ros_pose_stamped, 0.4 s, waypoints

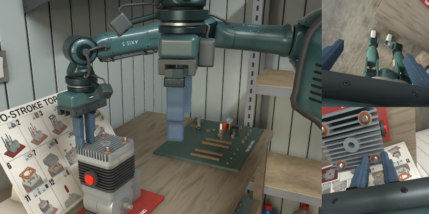R 602 -44 215, 1 1 -100, 35 94 1, 23. L 357 179 359, 0 0 -100, 0 -100 0, 110. Base. Camera 307 642 516, 16 -94 -29, -99 -17 0
right_pose: {position: {x: 0.6025, y: -0.0437, z: 0.2151}, orientation: {x: 0.177, y: 0.984, z: 0.004, w: 0.005}}
right_gripper: {position: 0.0231}
left_pose: {position: {x: 0.3568, y: 0.1785, z: 0.3589}, orientation: {x: 1.000, y: 0.001, z: 0.000, w: 0.000}}
left_gripper: {position: 0.1100}
base: {forward: 0.0000, left: 0.0000, turn_left: 0.000}

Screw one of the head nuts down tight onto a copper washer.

right_pose: {position: {x: 0.6033, y: -0.0486, z: 0.2351}, orientation: {x: 0.182, y: 0.983, z: 0.002, w: 0.009}}
left_pose: {position: {x: 0.3562, y: 0.1789, z: 0.3599}, orientation: {x: 1.000, y: 0.001, z: 0.000, w: 0.000}}
base: {forward: -0.0001, left: -0.0001, turn_left: 0.000}
